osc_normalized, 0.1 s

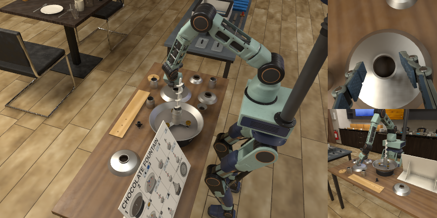R 492 -188 772, 1 -57 -82, -100 -1 0, 66. Base. Camera 166 1033 1777, 22 -69 -69, -94 -34 4

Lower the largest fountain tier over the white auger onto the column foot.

[-0.002, -0.002, -0.017, 0.000, 0.000, 0.000, 0.04, 0.000, 0.000, 0.000]
